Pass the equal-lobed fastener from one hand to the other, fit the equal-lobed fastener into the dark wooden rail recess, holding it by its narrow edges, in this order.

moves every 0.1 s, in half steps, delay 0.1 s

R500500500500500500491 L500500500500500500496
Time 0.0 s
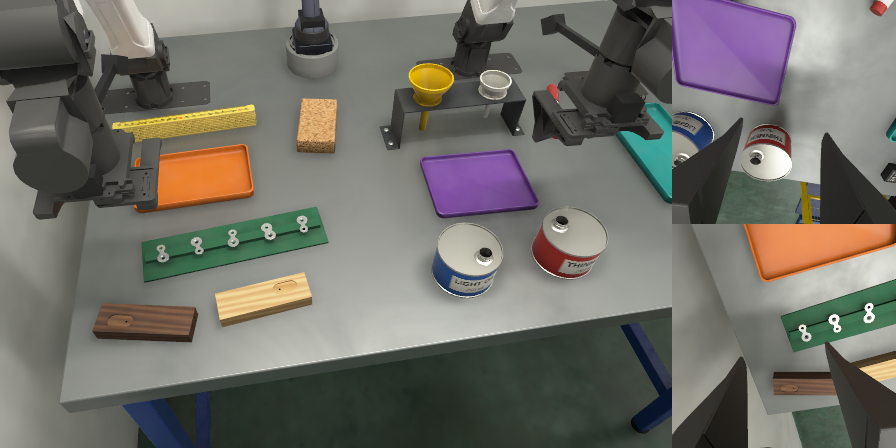C551 R432626363501600499598500518075 L578626391499600501598500519075

R497500499 L487500494497500499500
R496500500500502500477 L468500484494500496491
R491500499 L439502474491498493500
R487500499500504500481 L410502466486498490491
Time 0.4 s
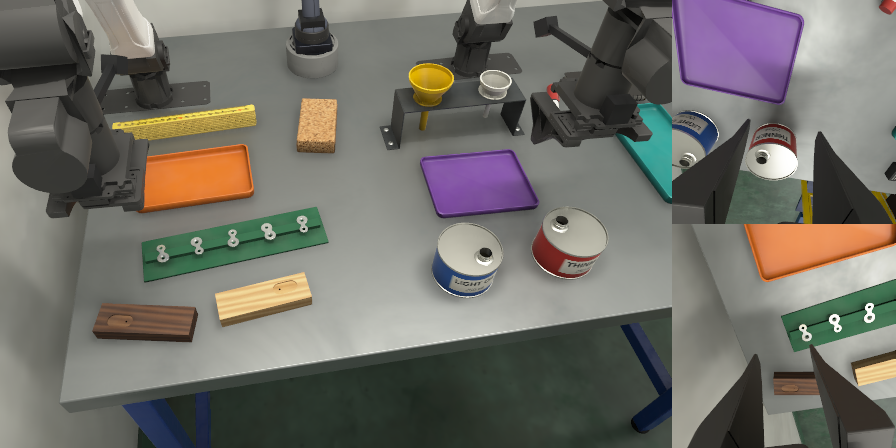C551 R432626363501600499598500517048 L574626390501600498598500518062

R484498497500506500500 L388502465484496491500
R485500495500506500497 L377502470480496493492
R486500497500506500500 L372502474480496493500
R485500499500506500500 L375500475481496494491
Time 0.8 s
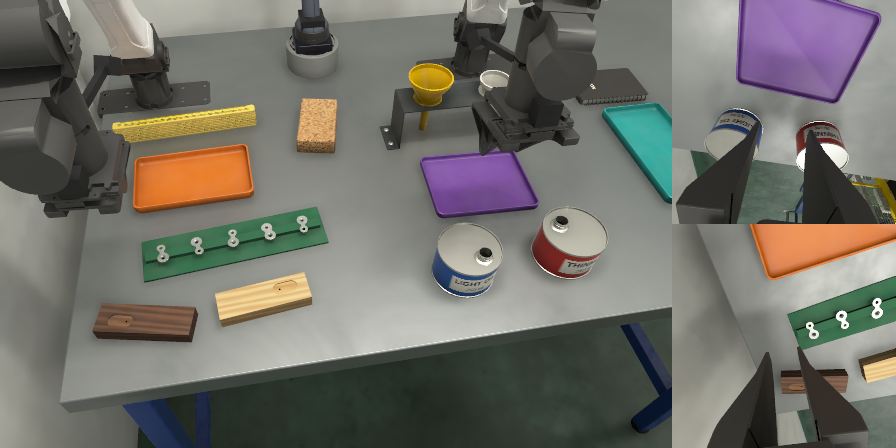C551 R429626363500600499599500514026 L553627384506599488598497520045

R485500501500506500500 L379500473481496494500
R489500500500506500500 L379504473481496494491
R490500497 L380506471479498495500
R492500497 L379508469480498497500
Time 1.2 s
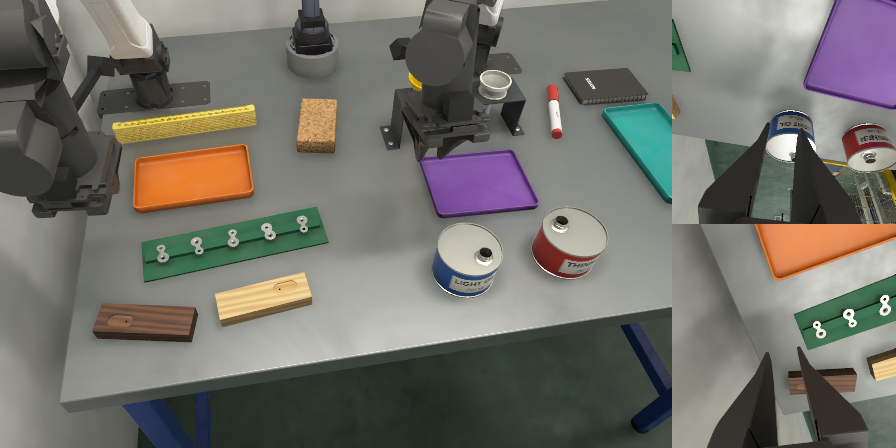C551 R426626363500600499599500511026 L530627379509596475597496522027

R495500498500502500500 L381510468481496496500
L380514471481496494500
L382522476481496494500
L382530483480496497500
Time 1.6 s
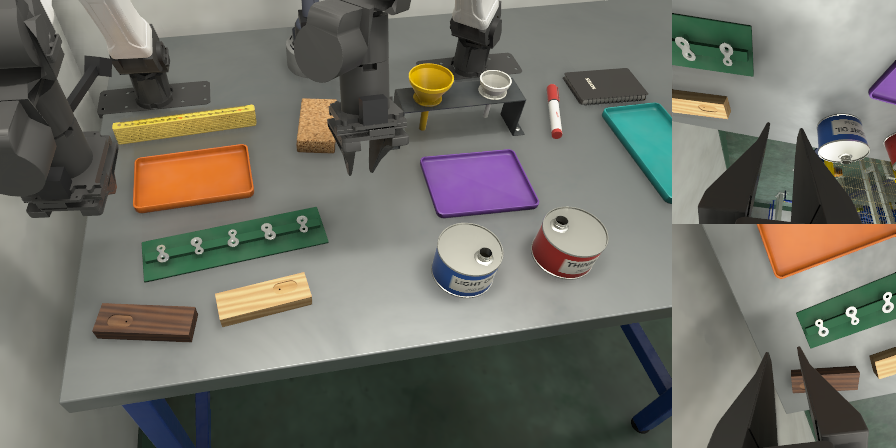C551 R426626362500600499599500510026 L507629373512592463597497524027

L385540490480498497500
L381548492480498497500
L398554492480498497500
L421558489482496498500
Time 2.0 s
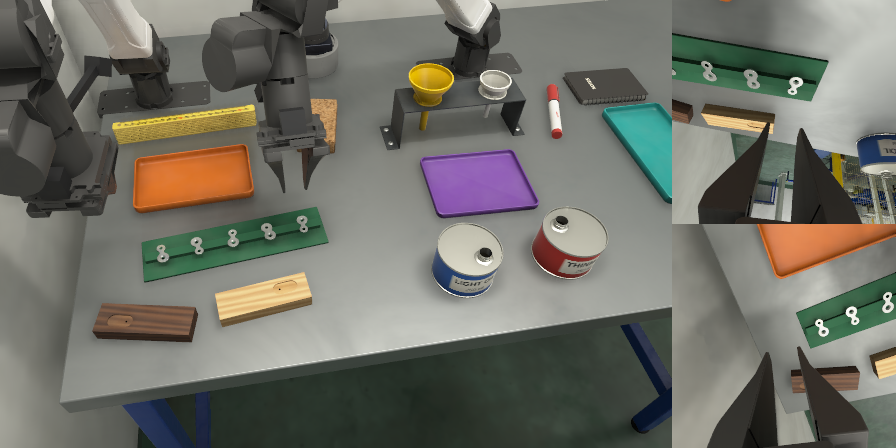C551 R426626362500600499599500510026 L485636372514587452597499526027

L447554490487498499500
L462544491491498499500
L474528493
L487516494
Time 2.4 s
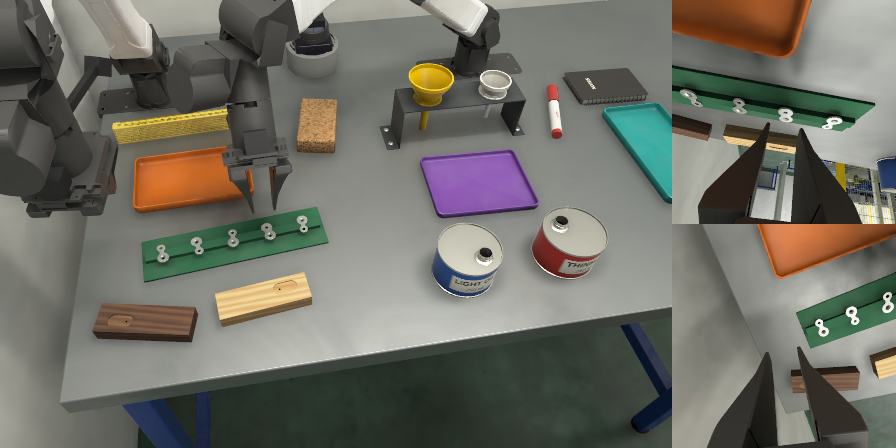C551 R426626362500600499599500510026 L475645371515583446596500527027

hold
hold
L500502496
L506510493499496498500
L512520491501494497500
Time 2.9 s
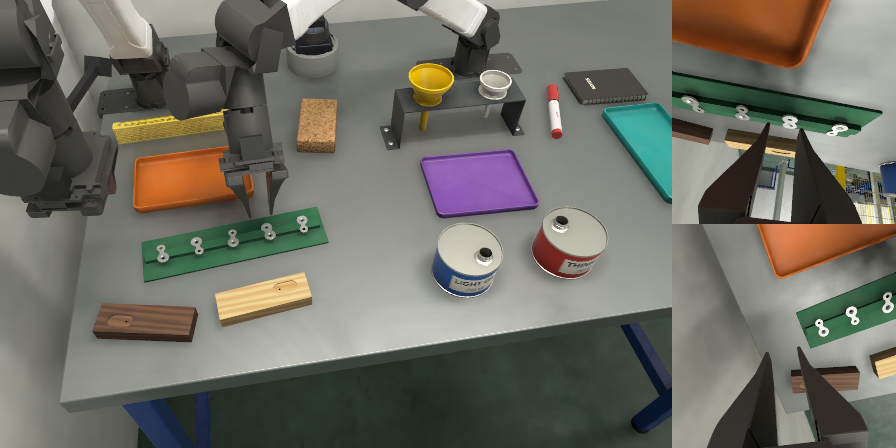C551 R426626362500600499599500510026 L475647370516582446596500527027

L512524491501494497500
L510522492501494497500
L505520496
L504516499
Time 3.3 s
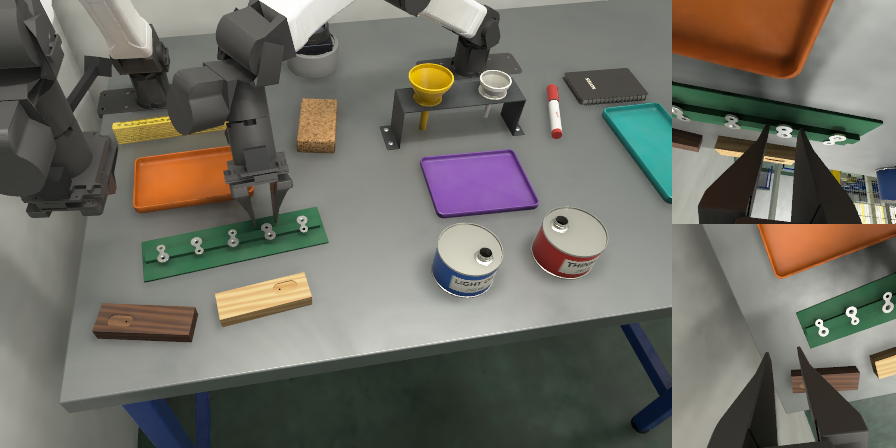C551 R426626362500600499599500510026 L476651369519583447595498530027

L502510499500498500500
hold
hold
L502504499500498500497
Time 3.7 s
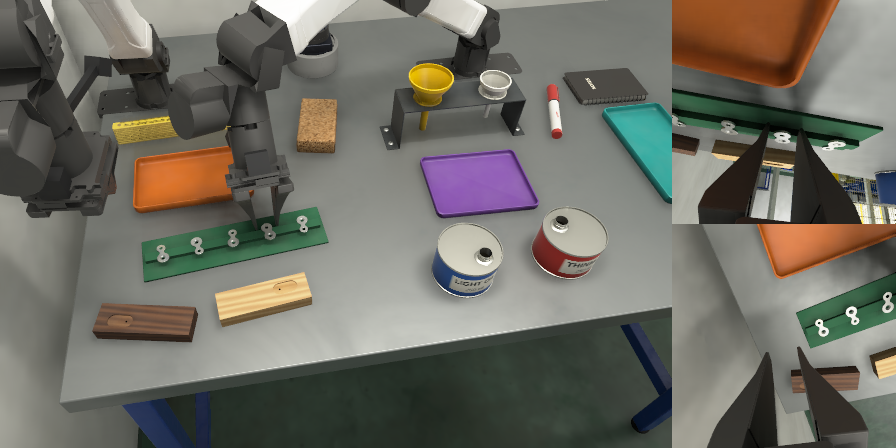C551 R426626362500600499599500510026 L477652369519583447595498530027

L502504499500498500496
hold
L499504498500498500497
hold
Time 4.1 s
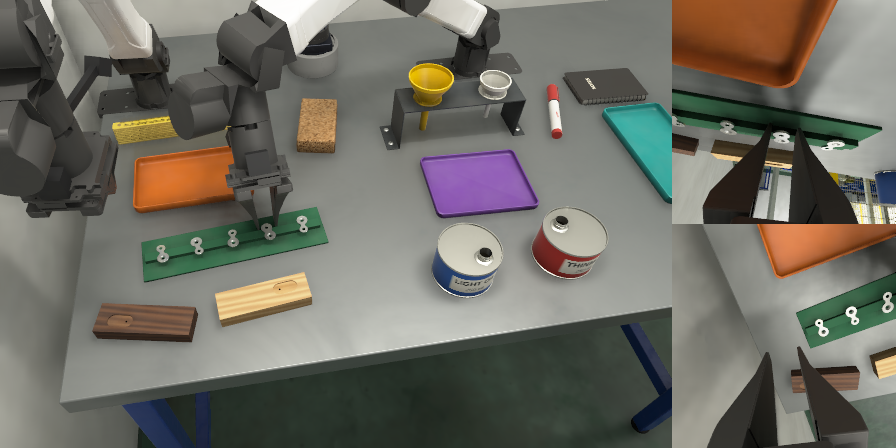C551 R426626362500600499599500510026 L477652369519583447595498531023

L499504498500498500497
hold
L502504499500500500497
hold
